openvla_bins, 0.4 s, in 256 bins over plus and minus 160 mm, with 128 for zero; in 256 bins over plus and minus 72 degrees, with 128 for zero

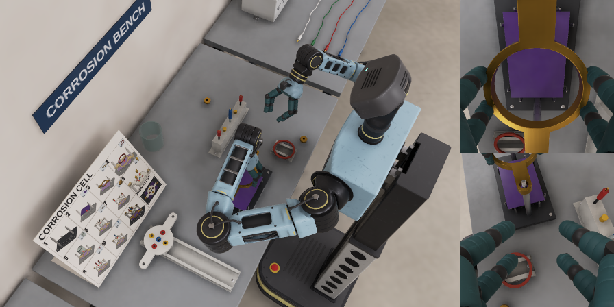R 156 -138 1528, -47 80 39, -74 -59 32, 39, tips 19 -28 131, 19 28 131, -19 28 131, -19 -28 131. L 43 66 1496, -4 53 84, -88 -41 22, 86, tips 20 51 131, 19 -52 132, -19 -51 132, -19 50 132. Base. Camera 2329, 3 -50 -87

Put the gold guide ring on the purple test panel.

128 128 128 128 128 128 91 128 128 128 128 128 128 128 128 128 128 128 128 128 132 134 128 128 128 164 128 128 128 128 127 129 128 128 129 128 128 129 128 128 128
